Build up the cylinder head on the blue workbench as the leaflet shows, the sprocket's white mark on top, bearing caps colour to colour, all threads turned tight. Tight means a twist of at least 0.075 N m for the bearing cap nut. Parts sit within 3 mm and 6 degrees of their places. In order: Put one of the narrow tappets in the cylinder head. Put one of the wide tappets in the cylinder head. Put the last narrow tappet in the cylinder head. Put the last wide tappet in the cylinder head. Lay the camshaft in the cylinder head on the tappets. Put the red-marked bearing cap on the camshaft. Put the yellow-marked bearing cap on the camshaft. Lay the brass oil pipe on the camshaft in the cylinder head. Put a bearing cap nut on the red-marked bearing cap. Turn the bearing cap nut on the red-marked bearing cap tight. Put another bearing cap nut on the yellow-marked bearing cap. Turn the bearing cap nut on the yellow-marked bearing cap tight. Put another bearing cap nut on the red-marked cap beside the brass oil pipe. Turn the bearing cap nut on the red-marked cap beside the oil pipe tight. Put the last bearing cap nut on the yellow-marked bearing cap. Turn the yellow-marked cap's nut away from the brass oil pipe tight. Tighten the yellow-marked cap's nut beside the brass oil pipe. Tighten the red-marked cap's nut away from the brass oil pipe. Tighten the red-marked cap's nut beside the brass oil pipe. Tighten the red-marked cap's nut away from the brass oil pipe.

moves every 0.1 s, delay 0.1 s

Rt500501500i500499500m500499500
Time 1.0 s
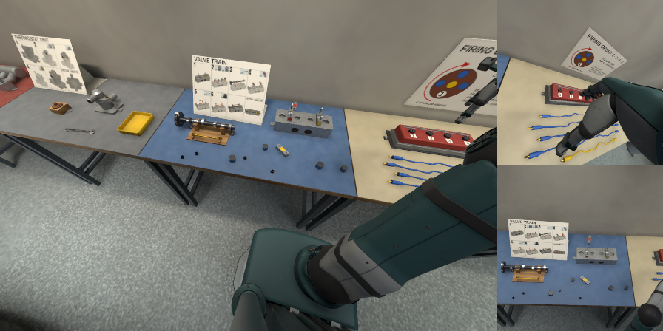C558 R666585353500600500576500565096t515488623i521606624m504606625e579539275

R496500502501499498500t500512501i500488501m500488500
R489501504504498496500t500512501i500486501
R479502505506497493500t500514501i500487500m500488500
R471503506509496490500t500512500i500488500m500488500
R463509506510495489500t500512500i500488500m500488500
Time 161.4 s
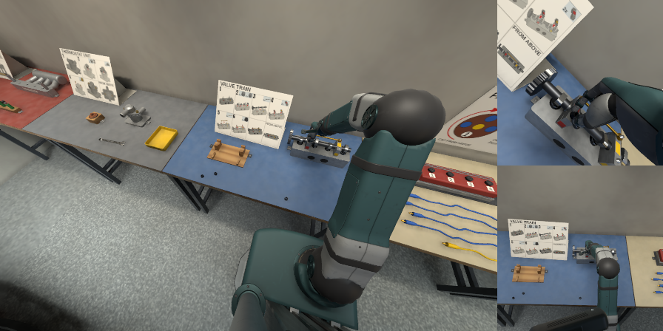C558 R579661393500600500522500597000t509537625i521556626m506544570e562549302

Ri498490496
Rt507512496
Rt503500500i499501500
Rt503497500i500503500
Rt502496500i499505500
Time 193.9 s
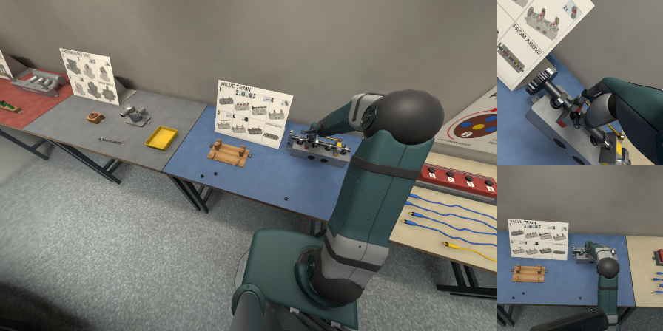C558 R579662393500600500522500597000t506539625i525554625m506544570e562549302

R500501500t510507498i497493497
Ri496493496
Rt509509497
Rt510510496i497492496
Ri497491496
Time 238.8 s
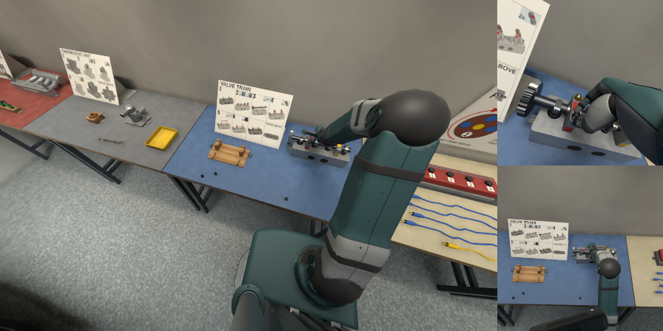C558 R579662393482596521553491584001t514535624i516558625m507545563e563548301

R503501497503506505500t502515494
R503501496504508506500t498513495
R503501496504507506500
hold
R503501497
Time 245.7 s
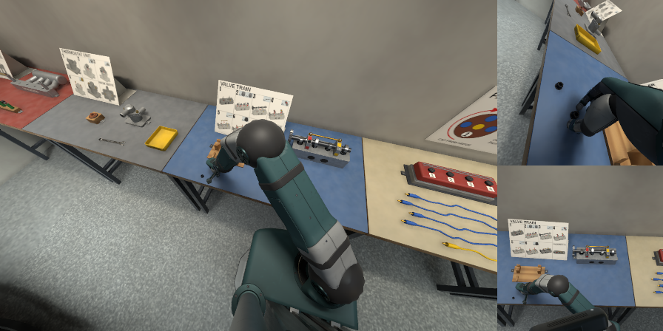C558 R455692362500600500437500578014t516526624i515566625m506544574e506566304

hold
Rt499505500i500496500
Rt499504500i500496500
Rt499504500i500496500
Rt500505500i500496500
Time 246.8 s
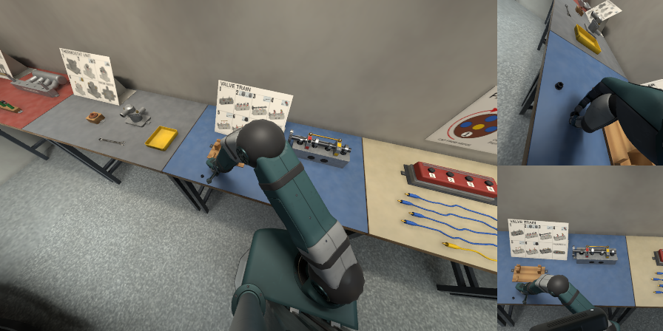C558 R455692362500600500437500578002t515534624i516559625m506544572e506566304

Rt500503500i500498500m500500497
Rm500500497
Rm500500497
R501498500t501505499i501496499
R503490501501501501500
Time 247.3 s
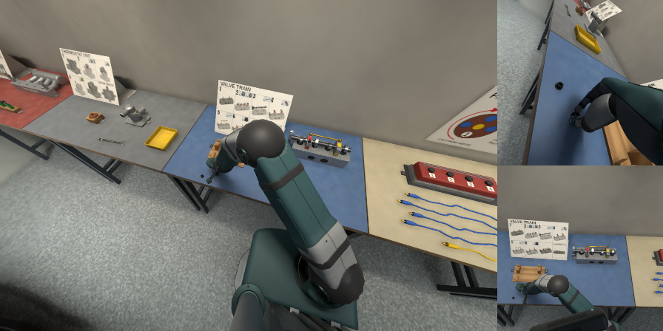C558 R455692362500600500437500578003t515534624i516559625m506544568e506566304

R508480501502501502500
R518476502506503505500
R528478503511505508500
R534482504513506509500t500505499i500495499
R536485505514506509500t500506498i500494498
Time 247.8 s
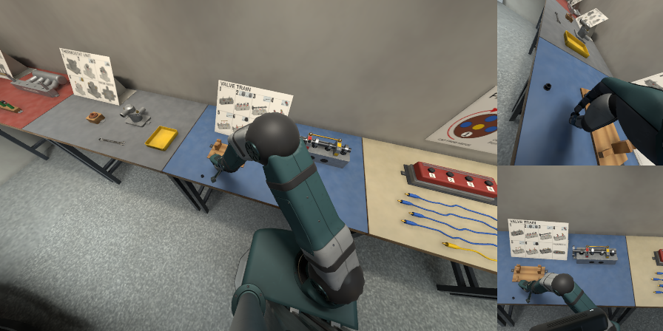C558 R462683363493599509441489580002t515535624i516559625m506544567e512559301

R541485507512508508500t501507498i501493498m500500499
R547485508509509506500t501508497i501492497m500500498
R552484510505510503500t501509497i501491497m500500497
R554485511502511500500t501510497i501490497
R555486512500512499500m500501498
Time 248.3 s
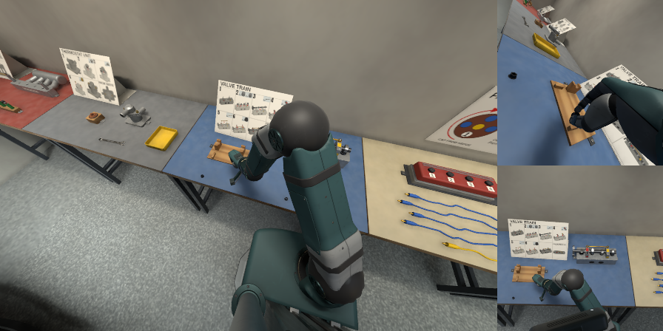C558 R484675367484594529456467584001t515535624i516558625m506544565e523552301

R555486512499512499500
R553487511499512500500t500498502i500502502m500499511
R536492507500508500500t500499502i500501502
Rt500500501i500499501
Rt500504500i500496500
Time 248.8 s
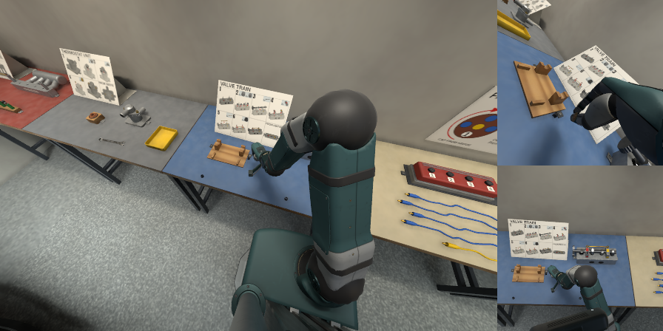C558 R508668372490594531473467591000t515540624i517554625m506543571e535546298

Rt500503499i500497499
R500499500t500506498i501494498m500500499
R497495502499500500500t500503498i500497498
R495492506498500500500t500498500i499505500
R492499512493501501500t500494500i499510500m500500501
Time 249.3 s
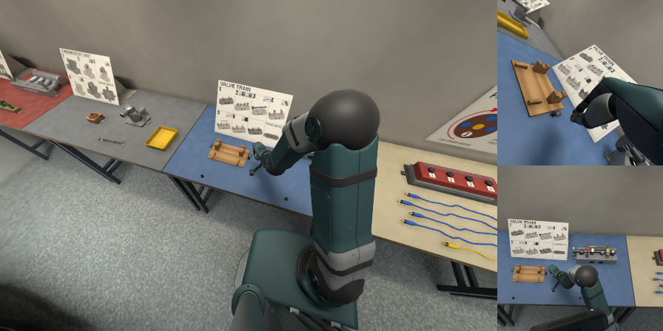C558 R509667372490595531473468591000t515539624i517550625m506543573e535546297

R489511517488502501500t500494500i499511500
R488518519484503500500i499509500
R490518516483504500500i499505500
R492515513483504499500
R493514511484504499500
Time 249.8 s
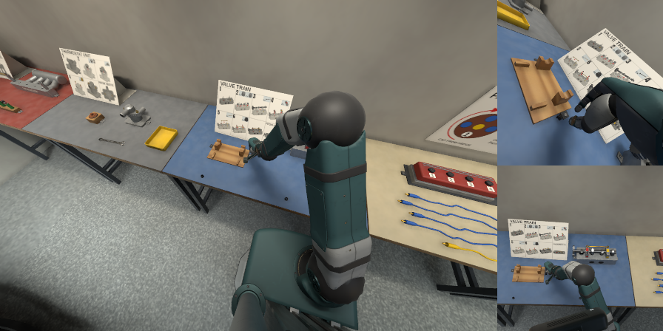C558 R504673379490599510478488597004t515533624i516561626m506544574e533550302

R494515510486503498500
R495516509488503498500
R496516507492502499500
R497516504496501499500
R499511502
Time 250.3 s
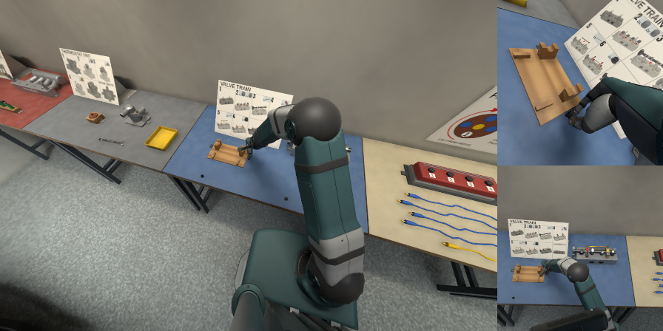C558 R500681384493599486483512598005t515533624i515561625m506544574e530558310

hold
hold
R500500500500500500500
R500500500
hold
R500504500
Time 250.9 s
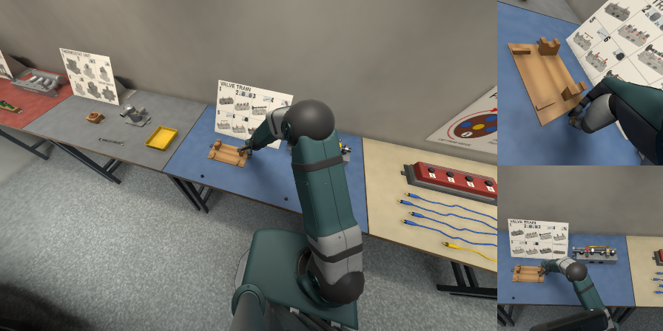C558 R500684384494599485483514598005t515533624i515561625m506544574e530560311

R500508500
R500511500
R500511500
R500509500
R500507500
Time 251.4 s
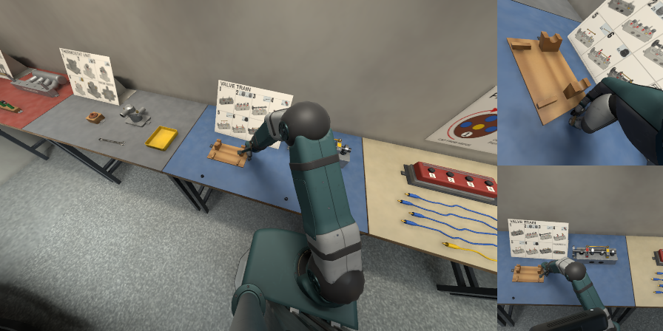C558 R500688384493599485483514598004t515533624i515561625m506544574e529562313

R501507499499501500500
hold
R501506497
hold
hold
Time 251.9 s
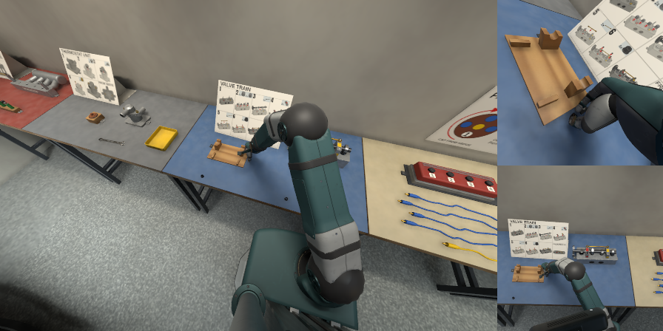C558 R500690384493599485484514598005t515533624i515562625m506544574e529564314

hold
R500500500
hold
hold
R500501500
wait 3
R501501500
hold
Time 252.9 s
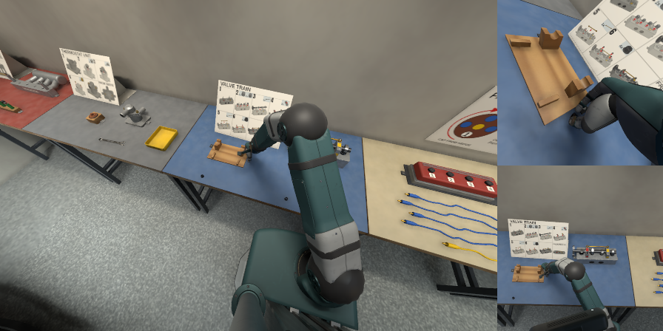C558 R500690384493599484484514598005t515533624i515562625m506544574e528564315

R500501500
hold
hold
hold
R505500498
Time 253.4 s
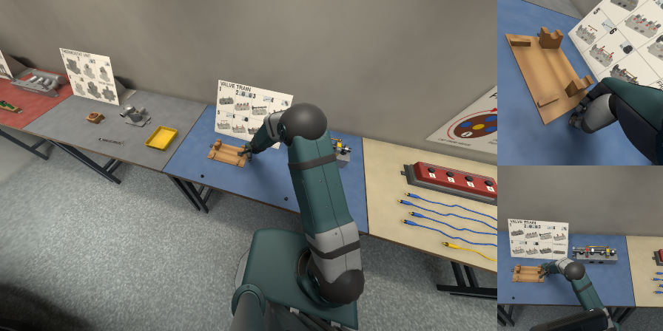C558 R500691384493599484484514598005t515532624i515562625m506544574e528564315

R509500497500501500500
R512500495500502500500
R514500495500502500500
R512500495500502500500
R509500496500502500500
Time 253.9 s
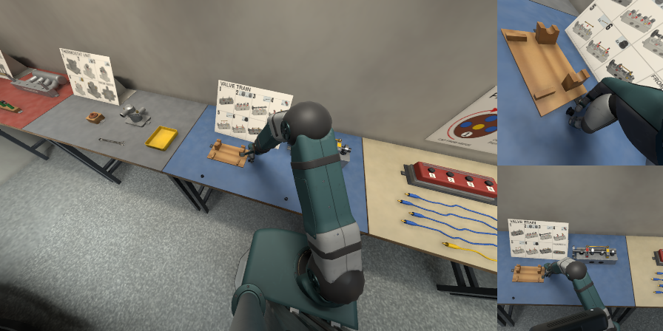C558 R504691382493599485486514598005t515532624i515562625m506544574e530563314

R506500498
hold
hold
hold
Rt500494500i500506500
hold
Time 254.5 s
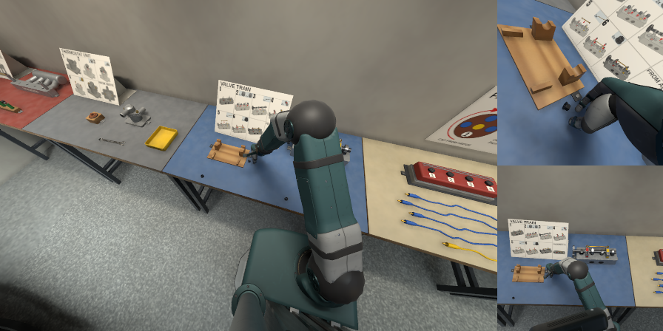C558 R507691381493599485488514598005t515532624i515562625m506544574e532562314

hold
hold
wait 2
R500495500
R500486501501499500500
R500482501504496499500
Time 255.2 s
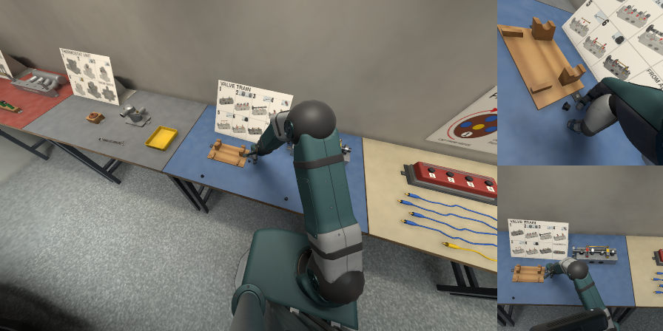C558 R507690381493599485488514598014t515527624i515567625m506544574e532562314

R499486502507493498500
R499490504508491497500
R499493504508491496500
R499497504506493497500
R499503503504496498500
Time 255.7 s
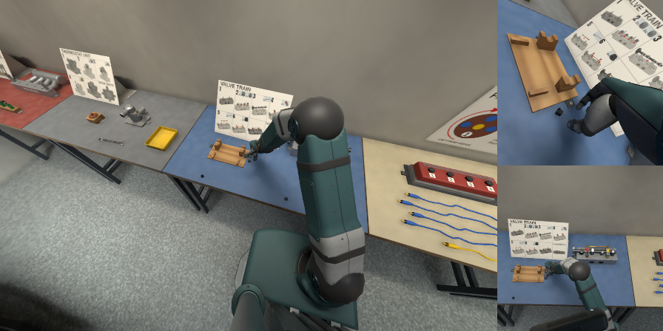C558 R507683383498600496476504597014t515527624i515567625m506544574e532558310

R499506503503498499500
hold
R500501500500500500500
hold
hold
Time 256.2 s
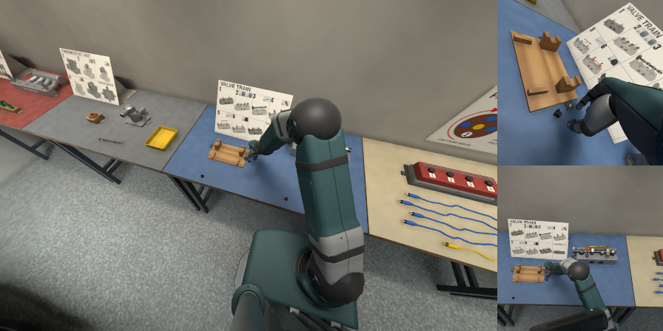C558 R507685385500600500472500596014t515527624i515567625m506544574e532559311

R499493499t501503500i500498500
R497487498500499500500t501507499i501494499m500500498
R492491494500498500500t500502500i500498500m500500499
R487500492500497500500t500505499i500495499m500500499
R489508494500497500500t500498500i499501500m500500501
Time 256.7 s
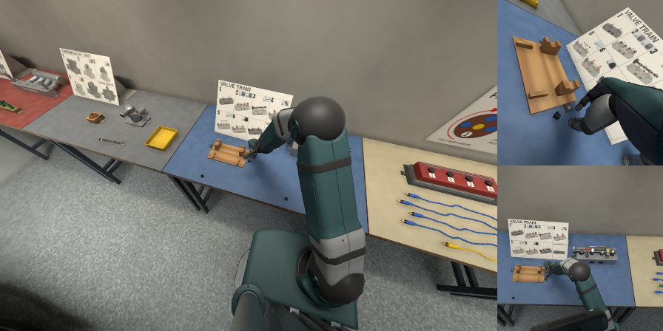C558 R505681384500600500471500596007t516531624i516564625m506544573e532557309

R494511497
R498508499t500497501
hold
hold
hold
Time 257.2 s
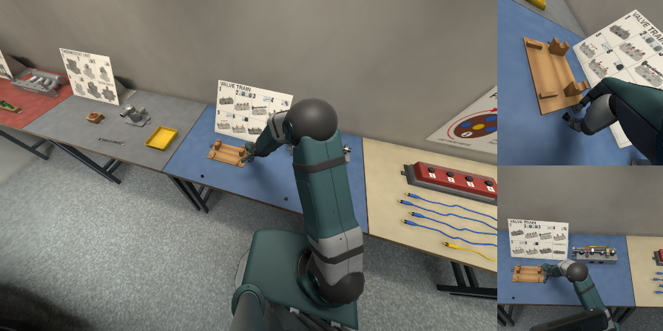C558 R502685382500600500469500595010t515529624i515564625m506544574e530559310

R500494499
R500491499
R500497499
R500506500
R499507501
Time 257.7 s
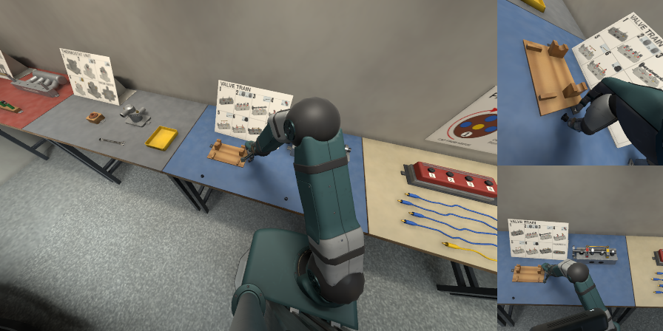C558 R502684382500600500469500595010t515529625i515564625m506544574e530557309

hold
R500500499
hold
R500499500
R501494500
